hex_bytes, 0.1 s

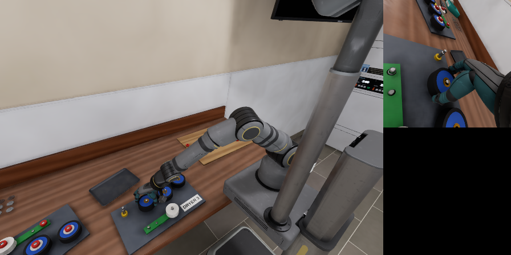R -171 665 487, 0 100 0, -99 0 17, 66, tips 13 3 105, 18 81 106, 3 81 106. Base. Camera 1540, 1 51 86, 100 -3 0

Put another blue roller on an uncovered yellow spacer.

8008008008008008005D7800800800800800800800800800800800800
